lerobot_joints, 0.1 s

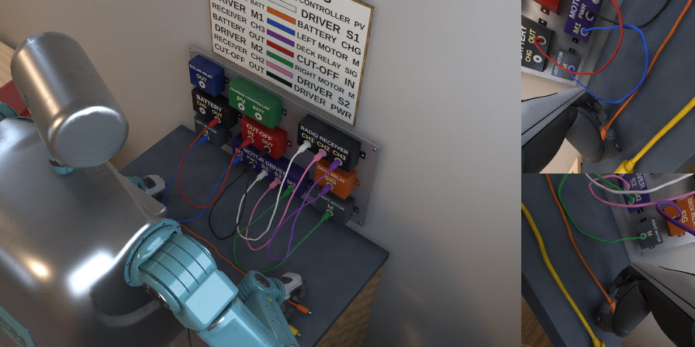R joints 9 48 -59 114 -16 -69 56, 342 -266 -2, 10 -36 -93, 98 18 3, 10, tips 17 29 106, 18 65 108, 6 44 74. L joints 2 35 -47 111 -21 -76 50, 348 246 -2, 4 37 -93, -100 2 -4, 10, tips 17 -29 106, 18 -64 107, 6 -44 74. Torso joints 452. Base. Camera -295 -671 1308, 52 42 -74, 64 -77 0
{"right_j1.pos": 9.2, "right_j2.pos": 47.7, "right_j3.pos": -59.3, "right_j4.pos": 114.1, "right_j5.pos": -16.0, "right_j6.pos": -68.7, "right_j7.pos": 56.2, "right_grip.pos": 10, "right_thumb_x.pos": 17.3, "right_thumb_y.pos": 29.3, "right_thumb_z.pos": 106.0, "right_index_x.pos": 17.7, "right_index_y.pos": 64.7, "right_index_z.pos": 107.5, "right_middle_x.pos": 6.5, "right_middle_y.pos": 43.8, "right_middle_z.pos": 73.8, "left_j1.pos": 2.0, "left_j2.pos": 34.7, "left_j3.pos": -47.1, "left_j4.pos": 111.4, "left_j5.pos": -21.2, "left_j6.pos": -75.7, "left_j7.pos": 50.4, "left_grip.pos": 10, "left_thumb_x.pos": 16.9, "left_thumb_y.pos": -29.2, "left_thumb_z.pos": 106.0, "left_index_x.pos": 17.7, "left_index_y.pos": -64.4, "left_index_z.pos": 107.5, "left_middle_x.pos": 6.4, "left_middle_y.pos": -43.7, "left_middle_z.pos": 74.1, "t1.pos": 451.8, "forward.pos": 0.0, "left.pos": 0.0, "turn_left.pos": 0.0}

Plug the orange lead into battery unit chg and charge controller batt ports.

{"right_j1.pos": 9.2, "right_j2.pos": 47.6, "right_j3.pos": -59.3, "right_j4.pos": 113.8, "right_j5.pos": -16.0, "right_j6.pos": -68.6, "right_j7.pos": 56.2, "right_grip.pos": 3, "right_thumb_x.pos": 17.3, "right_thumb_y.pos": 34.3, "right_thumb_z.pos": 106.0, "right_index_x.pos": 17.7, "right_index_y.pos": 59.7, "right_index_z.pos": 107.5, "right_middle_x.pos": 6.5, "right_middle_y.pos": 44.0, "right_middle_z.pos": 73.9, "left_j1.pos": 2.0, "left_j2.pos": 34.7, "left_j3.pos": -47.2, "left_j4.pos": 111.1, "left_j5.pos": -21.2, "left_j6.pos": -75.5, "left_j7.pos": 50.5, "left_grip.pos": 3, "left_thumb_x.pos": 17.9, "left_thumb_y.pos": -34.2, "left_thumb_z.pos": 106.0, "left_index_x.pos": 18.7, "left_index_y.pos": -59.6, "left_index_z.pos": 107.5, "left_middle_x.pos": 6.4, "left_middle_y.pos": -43.5, "left_middle_z.pos": 74.1, "t1.pos": 451.6, "forward.pos": -0.1, "left.pos": 0.0, "turn_left.pos": 0.0}
